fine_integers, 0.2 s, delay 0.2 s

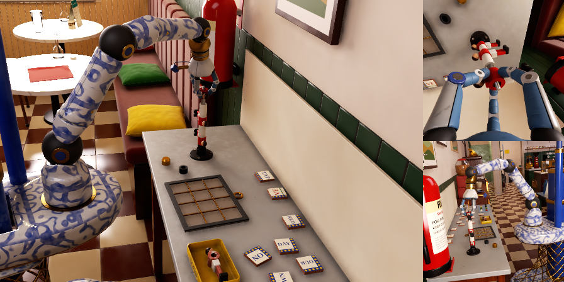R 580 129 260, 19 20 -96, 72 64 28, 24, tips 0 -16 145, 17 9 146, -22 13 147. Base. Camera -140 -1165 841, 45 76 -46, 87 -49 4
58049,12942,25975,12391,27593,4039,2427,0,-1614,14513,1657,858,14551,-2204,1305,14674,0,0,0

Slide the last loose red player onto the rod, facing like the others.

58066,12952,23446,12388,27583,4055,945,0,-1115,14303,295,818,14015,-429,464,13874,-10,9,0
